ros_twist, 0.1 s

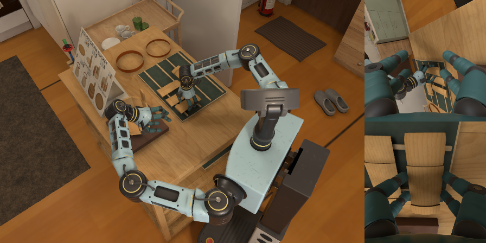R 530 -274 56, 0 0 -100, -96 29 0, 51, tips 19 -34 131, 19 34 131, -19 34 131, -19 -34 131. L 469 4 274, -47 -57 -67, 43 52 -74, 54, tips 19 35 131, 19 -35 131, -19 -35 131, -19 35 131. Base. Camera -45 538 1328, 34 -45 -82, -83 -55 -5

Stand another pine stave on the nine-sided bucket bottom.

right_twist: {linear: {x: 0.008, y: 0.042, z: 0.081}, angular: {x: -0.18, y: 0.03, z: 0.64}}
right_gripper: {position: 0.037}
right_thumb: {thumb_x: 0.000, thumb_y: 0.000, thumb_z: 0.000}
right_index: {index_x: 0.000, index_y: 0.000, index_z: 0.000}
right_middle: {middle_x: 0.000, middle_y: 0.000, middle_z: 0.000}
right_ring: {ring_x: 0.000, ring_y: 0.000, ring_z: 0.000}
left_twist: {linear: {x: 0.000, y: 0.000, z: 0.000}, angular: {x: 0.00, y: 0.00, z: 0.00}}
left_gripper: {position: 0.055}
left_thumb: {thumb_x: 0.000, thumb_y: 0.000, thumb_z: 0.000}
left_index: {index_x: 0.000, index_y: 0.000, index_z: 0.000}
left_middle: {middle_x: 0.000, middle_y: 0.000, middle_z: 0.000}
left_ring: {ring_x: 0.000, ring_y: 0.000, ring_z: 0.000}
cmd_vel: {linear: {x: 0.000, y: 0.000}, angular: {z: 0.00}}
